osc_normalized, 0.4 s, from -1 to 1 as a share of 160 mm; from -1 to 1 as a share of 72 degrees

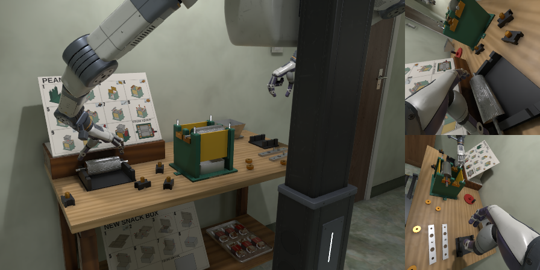R 406 -389 1048, 0 0 -100, 58 82 1, 39, tips 15 20 124, 23 73 125, 6 73 125, -10 41 66, -22 39 59. L 550 343 855, 37 0 -93, 1 100 0, 96, tips 15 27 115, 21 -119 116, 4 -121 117, -13 -121 113, -28 -116 93. Base. Camera -586 644 1261, 81 -52 -28, -54 -84 1

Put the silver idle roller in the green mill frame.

[0.000, 0.000, 0.000, 0.000, 0.000, 0.000, 0.20, 0.000, 0.000, 0.000, 0.000, 0.000, 0.000, 0.000, 0.000, 0.000, 0.000, 0.000, 0.000, 0.000, 0.000, 0.000, 0.003, 0.000, -0.097, 0.000, 0.000, 0.000, -1.00, 0.000, 0.000, 0.000, 0.000, 0.000, 0.000, 0.000, 0.000, 0.000, 0.000, 0.000, 0.000, 0.000, 0.000, 0.000, 0.000, 0.000, 0.000]
